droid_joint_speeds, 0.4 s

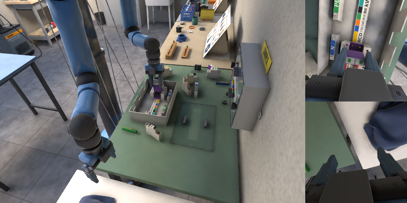R joints 48 11 96 0 -107 -48, 362 -528 131, 0 0 -100, 0 -100 0, 94. L joints -38 -15 118 5 -89 -42, 311 10 103, 13 -21 -97, -98 -17 -9, 43. Torso joints 832. Base. Camera 719 -727 738, -38 64 -67, 89 45 -8

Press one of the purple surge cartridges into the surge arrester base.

[0.00, 0.00, 0.00, 0.00, 0.00, 0.00, 0.00, 0.18, 0.11, -0.23, 0.18, -0.05, -0.15, 0.66, 0.000, 0.000, 0.000, 0.000]
